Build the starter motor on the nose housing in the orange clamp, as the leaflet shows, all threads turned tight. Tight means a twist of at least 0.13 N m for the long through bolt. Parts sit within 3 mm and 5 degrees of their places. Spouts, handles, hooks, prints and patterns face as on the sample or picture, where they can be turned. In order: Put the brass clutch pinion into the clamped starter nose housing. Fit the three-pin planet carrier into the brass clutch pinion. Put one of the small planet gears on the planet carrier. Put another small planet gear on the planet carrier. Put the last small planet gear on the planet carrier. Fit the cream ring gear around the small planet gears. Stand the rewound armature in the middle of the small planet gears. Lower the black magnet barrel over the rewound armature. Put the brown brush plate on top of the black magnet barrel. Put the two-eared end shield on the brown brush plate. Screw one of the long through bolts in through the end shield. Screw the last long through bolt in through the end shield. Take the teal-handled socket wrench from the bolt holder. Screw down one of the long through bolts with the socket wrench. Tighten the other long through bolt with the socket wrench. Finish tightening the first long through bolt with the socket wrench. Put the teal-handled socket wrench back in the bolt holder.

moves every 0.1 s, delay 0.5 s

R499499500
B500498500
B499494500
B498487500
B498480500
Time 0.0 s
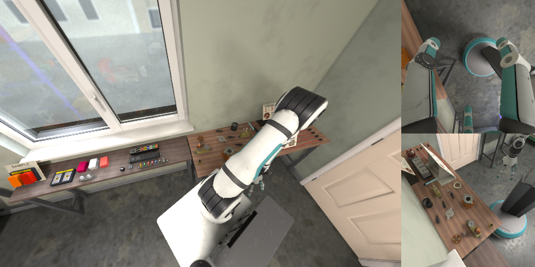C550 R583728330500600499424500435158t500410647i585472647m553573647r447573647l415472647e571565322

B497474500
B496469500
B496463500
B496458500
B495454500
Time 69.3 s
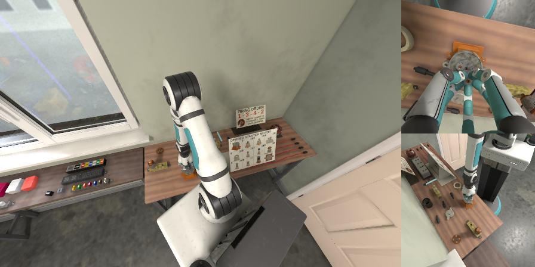C550 R477723355500600500411500545015t500485646i514495646m509512646r491513646l485495646e488561337

hold
hold
hold
R501499501
R502500501
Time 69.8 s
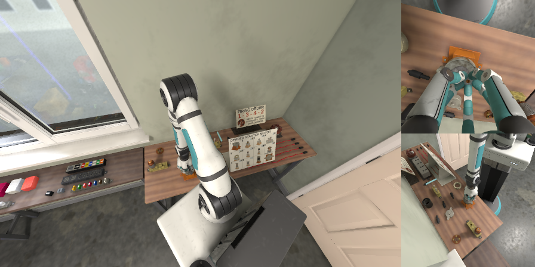C550 R477725353500600500410500543015t500485646i514495646m509512646r491513646l485495646e486562337

hold
hold
Ri485507491m492488492r509487492l516505491
hold
hold
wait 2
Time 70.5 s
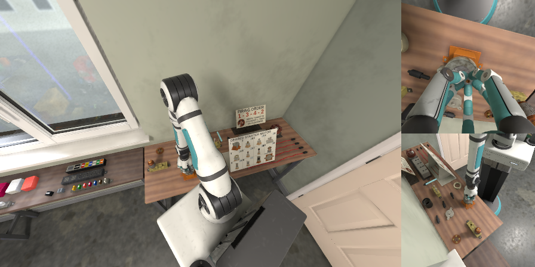C550 R477725353500600500410500543015t500485646i514495646m509512646r491513646l485495646e486562337

hold
R501500500
R501503500500501500500
R501505500
R501505500500501500500
R501505500
R501505500
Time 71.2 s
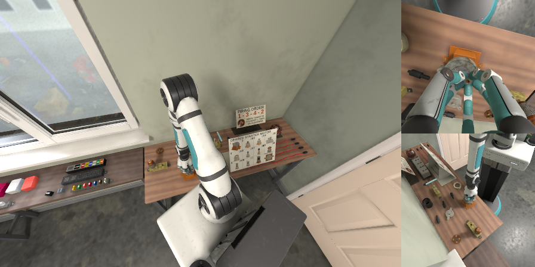C550 R477725353500600500410500543015t500485646i514496646m509512646r491512647l485495647e486563337

R501505500
R501505500
R501504499
R501499500
R501499499
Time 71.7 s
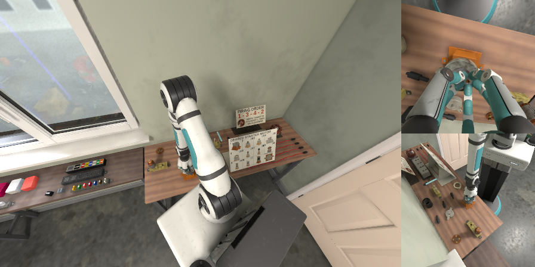C550 R477728353500600500410500545015t500485646i514496646m509512646r491512647l485495647e485565339

hold
hold
hold
Ri484506491r510488491
Rt499508496i486505492m493489493r509489492l514505492
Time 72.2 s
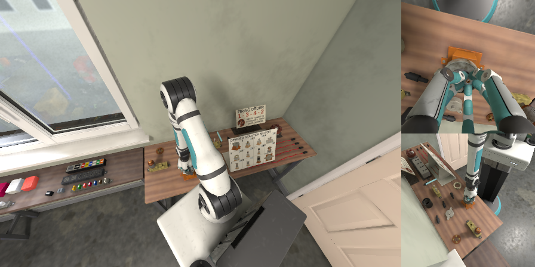C550 R477730353500600500410500545015t500485646i514496647m509512646r491512647l485495646e485566340

Rt500503498i493502496m497495497r504495496l507502496
R501499500t500499500i500501500m499500500r499500500l499500500
Ri501500500m500501500r499500500
Rr499500500l499500500
Rt500499500i501500499m501500499r500501500l499500500
Rt500498500i502500499m501501499r499501500l498499500
R501498499t500497499i503499499m502502499r498502499l496499500
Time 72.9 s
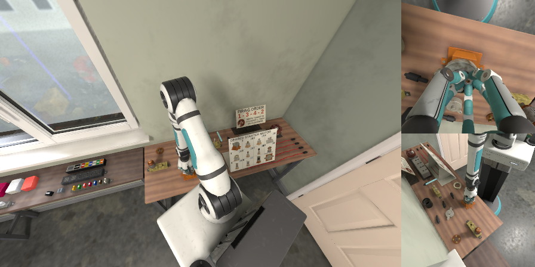C550 R477730353500600500410500544016t500484646i514495647m510513647r491513646l485495646e485566340

R501496499t500498500r498502500
R501493500l496498500
R501491500i502500500l498499500
R501492500
Rt500499501m500501501l500500501
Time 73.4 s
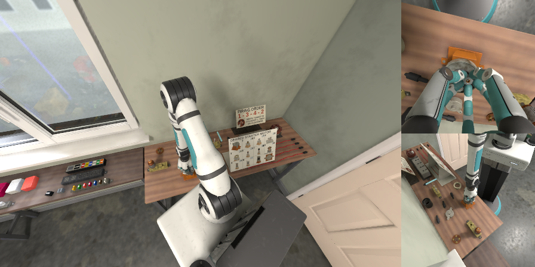C550 R477729353500600500410500545020t500482646i517495646m511514646r490515647l484495646e485566340

hold
Rt500499500l501500500
R501499499i500499501
R502492499t500496500i504498501m502503500r498504500l497499500
R505483500t500493500i507497500m504506500r496506500l493498500
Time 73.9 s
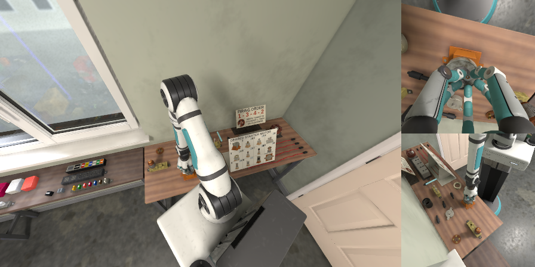C550 R477726353500600500410500544024t500480646i520494646m512516646r488516647l480493646e486563338

R511481502t500490500i510497500m506508500r494509500l490497500
R519485503t500489500i511497500m507509500r493510500l489497500
R528494505t500488500i511496500m507510500r493510500l488496500
R537503506t500488500i511496500m507510500r493510500l488496500
R545512508t500488500i512496500m507510500r493510500l488496500
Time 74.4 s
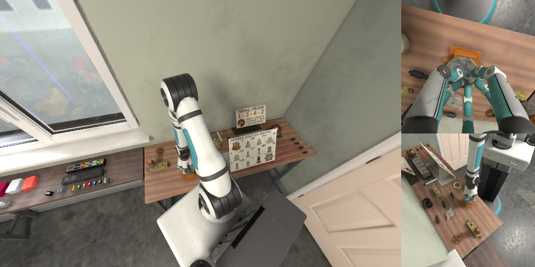C550 R478723353500600500410500544031t500476647i522493647m514519647r487519647l478493647e488560336

R551517509t500489500i512496500m507510500r492510500l488496500
R553520509t500490500i511497500m507509500r493509500l490497500
R554521509501499500500i507498500l493498500
R554521509
R553521508
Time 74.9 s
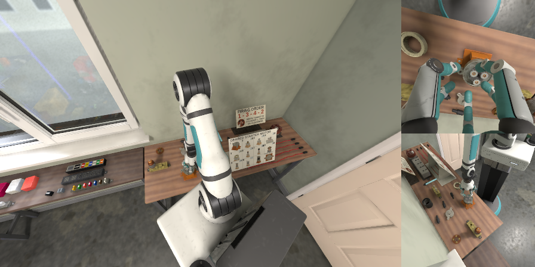C550 R493722357500600500410500544065t500459647i538488647m524532647r477533647l462488647e500559339

R547520508
R540519508
R529517506500500500500
R518514504
R508508503
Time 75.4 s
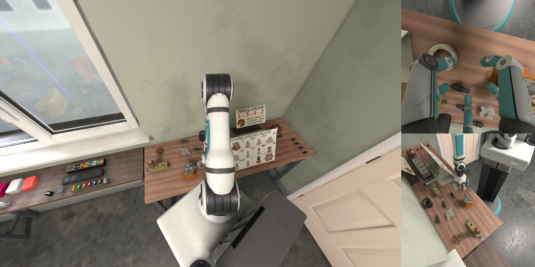C550 R521733361500600500410500544086t500449647i548484647m530541647r470541647l452484647e521569351

R502503502
hold
hold
hold
hold
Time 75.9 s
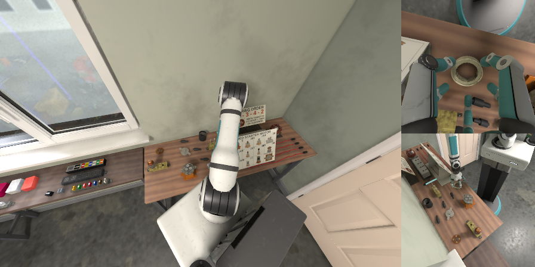C550 R534742364500600500410500544086t500449647i548484647m530541647r470541647l452484647e533578355

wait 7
R501508499
R501517499
R500518499
R500514499
R500508498
hold
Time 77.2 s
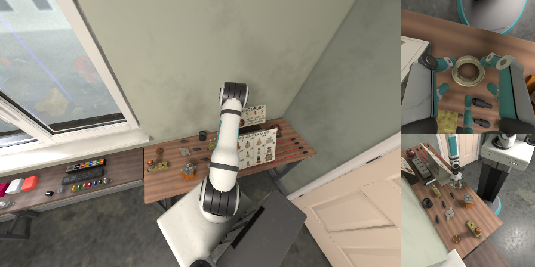C550 R535742364500600500410500544086t500449647i548484647m530541647r470541647l452484647e533579356

R500499500
hold
hold
Rt500502500i498500500m499498500r501498500l502500500
Rt500505500i495502500m496496500r503496500l505501500
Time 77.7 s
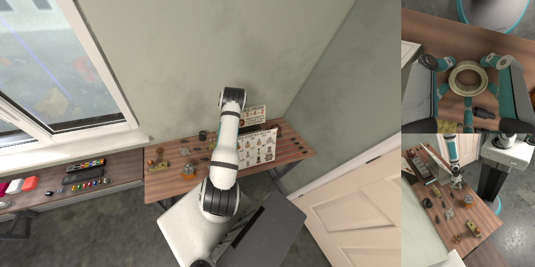C550 R535750364500600500410500544086t500449647i548484647m530541647r470541647l452484647e534585359

Rt500509500i492503500m494493500r505493500l508503500
Rt500505500i495502500m497496500r503496500l505502500
Rt500505500i495501500m497495500r503496500l505502500
Rt500503499i495501499m497495499r503496499l505501499
Rt500510497i486504496m491487496r509488496l514504496
Rt500516495i478507493m486481492r514481493l522507493
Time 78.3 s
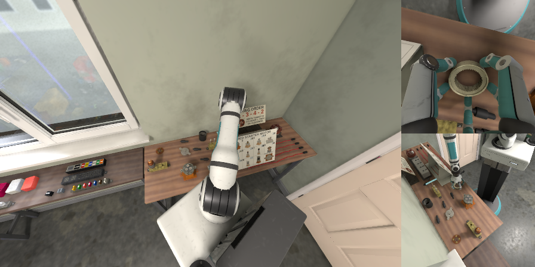C550 R535750364500600500410500544078t500453647i545486647m527538647r472538647l455485647e534585359

Rt500518495i476508492m485479491r515480492l523508492
Rt500517495i477508492
hold
Rr514480492
hold
R500497499
R500488499
R499477499
R495468498
R489463497
R481464496
R474469495
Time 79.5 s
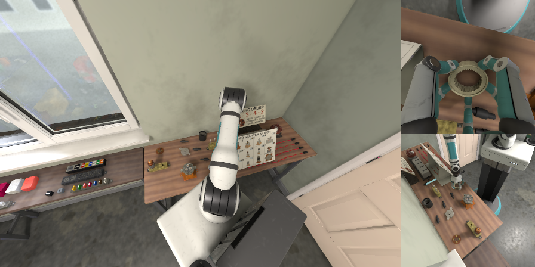C550 R535749364500600500410500544072t500456646i541487646m526536647r474536646l458486646e534584358

R465476494
R458482494
R452484493
R449484493
R447484492
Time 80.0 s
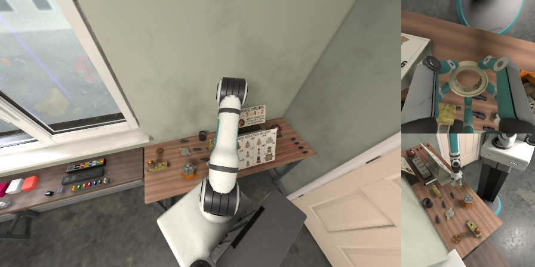C550 R529732363500600500410500544072t500456646i541487646m526536647r474536646l458486646e526567349

R447485492
R452488492
R458493493
R468501495
R477508497
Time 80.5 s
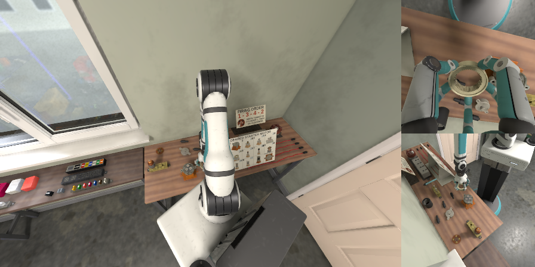C550 R505723360500600500410500544072t500456646i541487646m526536647r474536646l458486646e506559341

R487513498
R493513499
R498509499500500501500
hold
hold
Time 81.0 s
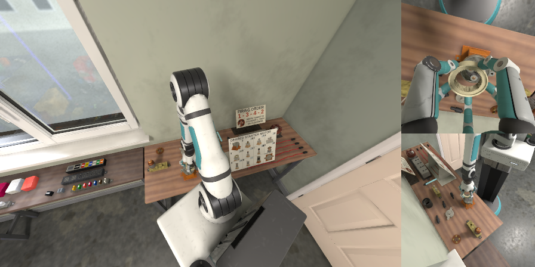C550 R483720357501600500410501544072t500456646i541487646m526536647r474536646l458486646e492558336

hold
hold
hold
R502499500m485481492r513479492l522508492
hold
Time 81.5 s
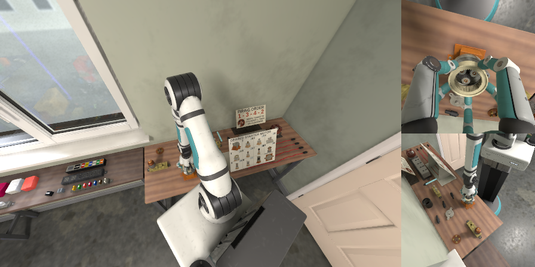C550 R480724356500600500410500544072t500456646i541487646m526536647r474536646l458486646e489562338

hold
hold
hold
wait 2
R501500500
R501502500
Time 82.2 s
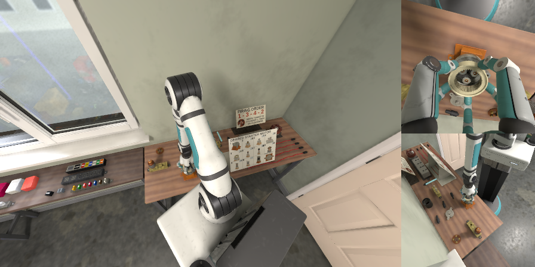C550 R480724356500600500410500544072t500456646i541487646m525536647r474536646l458486646e490562338

R501504499
R501505499
R501505500
R501505500m486480492r514480492l522510492
R501505499
R501503499
R501502499
R501503499
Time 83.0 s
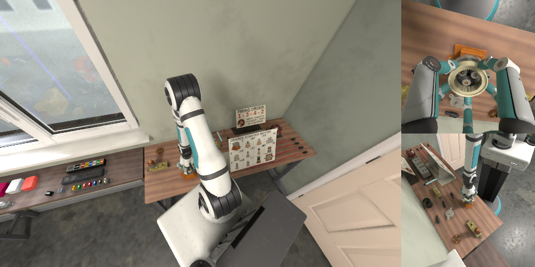C550 R480727356500600500410500544072t500456646i541487646m525536647r474536646l458486646e489564340

R501505499
hold
hold
hold
hold
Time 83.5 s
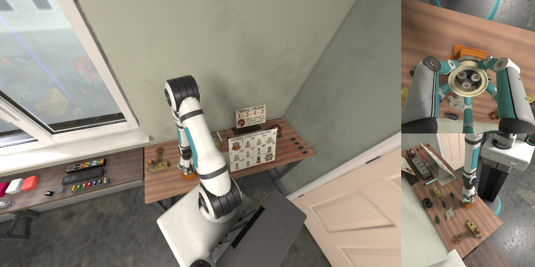C550 R480729356500600500410500544072t500456646i541487646m525536647r474536646l458486646e488566341

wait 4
Rt500512497i484505495m490486495r510485495l516506495
R501499500t500503499i495502499m497496499r503496499l505502499
Rt500499500i501500500m500501500r500501500l499500500
hold
Rt500499500m500501500r499500500
Ri501500500r499500500l499500500
R501497499t500497500i503499500m502502500r498502500l497499500
R501494499t500492500i507497500m505506500r496506500l493498500
R501491499t500493500l493498500
R501489500t500496500m503503500r498503500l496499500
R501492500
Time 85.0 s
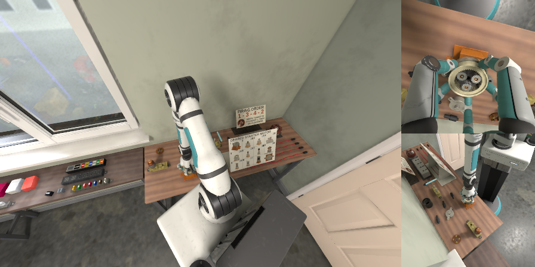C550 R480730356500600500410500544077t500454646i544486647m527538647r472538647l456486646e488567342

hold
hold
hold
R495492500t500503500i497501500m498497500r502497500l503501500
R488484501t500507500i493502500m496494500r504494500l507502500
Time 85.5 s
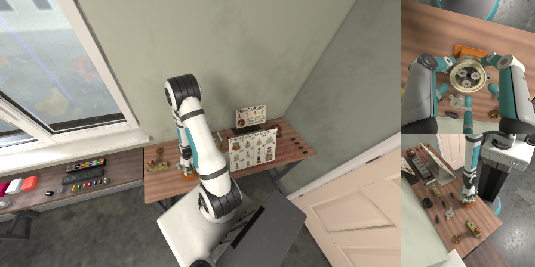C550 R480726356500600500410500544089t500448646i550484647m531543647r469543647l450484646e489563340

R476481503t500510500i490503500m494492500r506492500l510503500
R464483504t500511500i489504500m493491500r507491500l511503500
R453486506t500502500i499501500m499498500r501498500l501500500
R447488506t500505499i492503498m495493498r505493498l508502498
R445489507t500501500i499500500m499498500r501499500l501501500
R444489507500499501500t500505500i496501500m497496500r503496500l504502500
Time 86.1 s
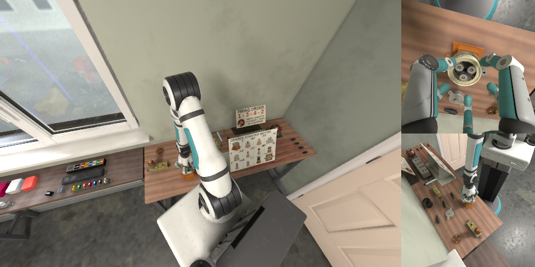C550 R475721357500600500410500544078t500453647i545485647m528538647r472538647l455485647e487560335

R444489507i497501501l503501501
R445489507t500505499i493502498m495494498r505494498l507502498
R446490507t500501500i499500500m499499500r500499500l501500500
R448491507t500501500i498501500m499498500r501498500l502501500
R454493506t500506498i491503497m495493497r505493497l508503497
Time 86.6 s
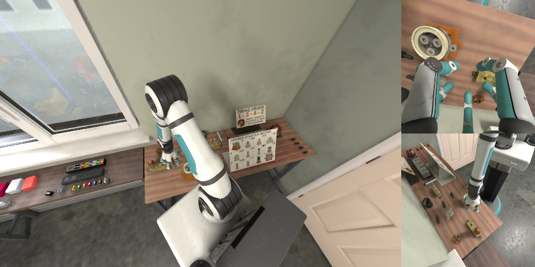C550 R447715361500600500410500543063t500460646i538488646m523531646r477532646l462488646e477560327

R462497505500499500500t500500501i500500501m501501501r499501501l500500501
R474502503l498499501
R485505502m503505502
R494504501500500501500
Rt500499500
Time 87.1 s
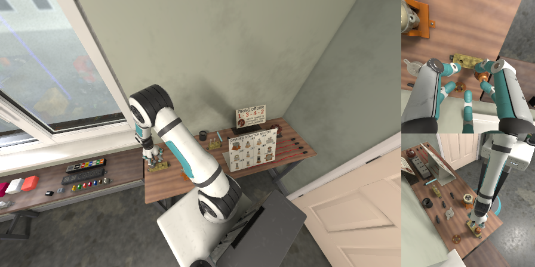C550 R418710364500600500410500543053t500465646i533489646m520527646r480527646l467489646e466566324

Ri501500500
hold
hold
hold
hold
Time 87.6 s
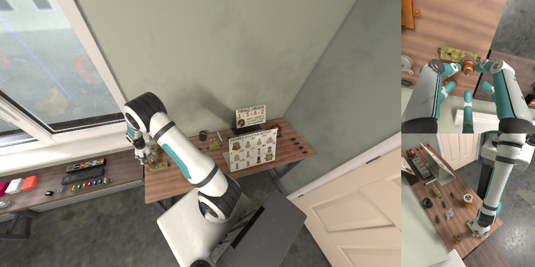C550 R410712365500600500409500542057t500464647i534489647m521529647r478529647l466489646e462571325

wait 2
R501507500
R501516500
R502524500
R502527500
R502528500
R501525500
R502520499
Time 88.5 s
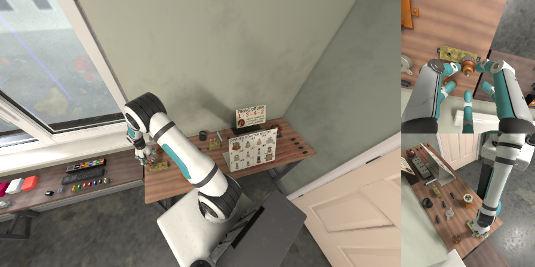C550 R410715365500600500409500542057t500463647i535489647m521530647r478529647l466489647e461573326

R502514499
R501507500
hold
hold
hold
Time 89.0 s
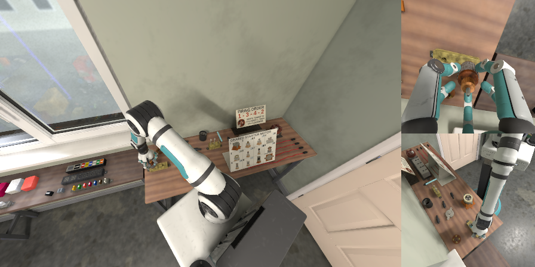C550 R410729365500600500409500542057t500463647i535489647m521530647r478529647l466489647e457583329

hold
Rt500503500i498501500m499498500r502498500l501501500
Rt500506500i494502500m497495500r504495500l505502500
Rt500509500i491503500m495492500r506493500l508503500
Rt500506500i495502500m497495500r503495500l510503500
Rt500501500m496495500r504495500l505501500
Rt500506498i492502497m495494497r505493497l506502498
Rt500517492i477507489m486482489r513482489l519506490
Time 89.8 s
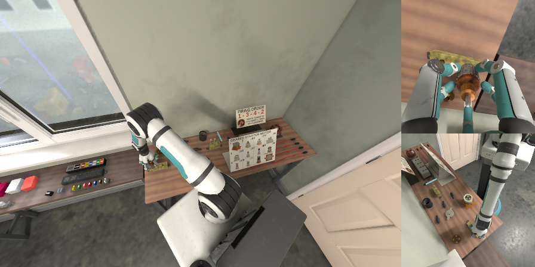C550 R410731365500600500409500542055t500465647i534489647m521529647r479529647l466489647e456584329

Rt500526486i466511479m480472479r520473479l531510480
Rt500528484i463511476m478470476r522470476l534511477
Rm479470477r521471477
hold
hold
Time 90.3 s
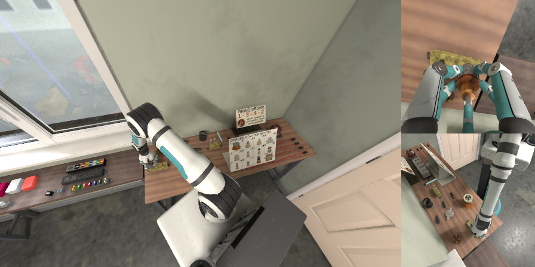C550 R410731365500600500409500542043t500470647i529491647m517524647r483523647l472491647e456584329

hold
hold
R502497500
hold
R501497500
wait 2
R501487500
R502476500
R502472500500499501500
R505474499
R513478498500498500500
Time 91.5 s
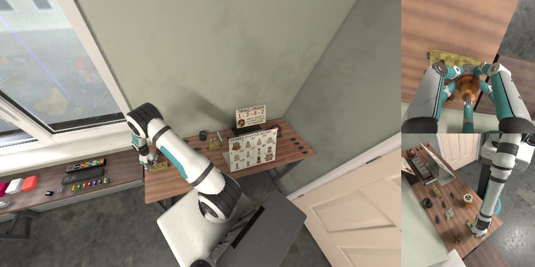C550 R410731365500600500409500542041t500471646i528492647m517523646r484523646l473491646e456584329

R522482498
R533485496500498500500
R542485495500497500500
R550485494
R554485493499498500500
